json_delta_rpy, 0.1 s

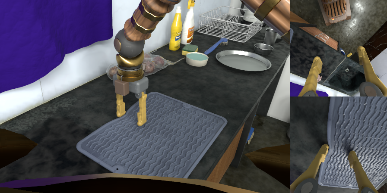R 306 -635 18, -3 4 -100, -65 76 5, 58. L 428 -42 285, 0 0 -100, 0 100 0, 100. Camera 423 -61 435, -22 -83 -52, -97 23 4

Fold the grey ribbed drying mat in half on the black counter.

{"right": {"position": {"x": 2.8, "y": -2.3, "z": 0.2}, "grip": 0.48}}
